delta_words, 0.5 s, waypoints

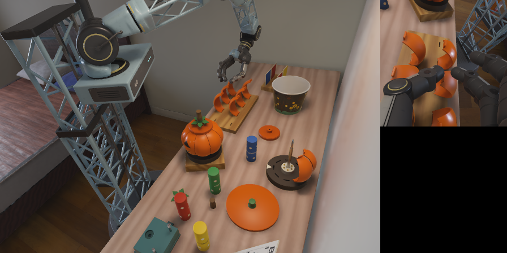R 126 645 1129, -50 63 -60, -84 -20 50, 10, tips 0 -11 175, 30 51 178, 0 23 178, -30 50 178. Base. Camera 818, -9 64 77, 99 14 0

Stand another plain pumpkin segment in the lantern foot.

R right 1 down 25 away 2 tipaway 1 cw 1 open 1t500500500i500501501m500500500r500500500 B500500500
